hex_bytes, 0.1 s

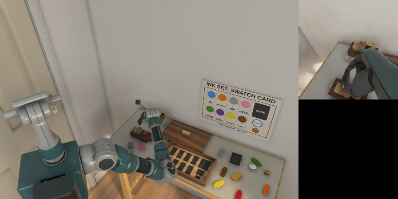R -117 1040 1156, -59 79 20, 44 10 89, 14, tips 15 27 124, 15 67 125, 6 45 62, -10 43 56, -22 41 51. Base. Camera 1177, -4 61 79, 100 6 0

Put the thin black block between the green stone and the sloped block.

79E7CF7F87F281D846FFF800800800800800800800800800800800800800800800800800800
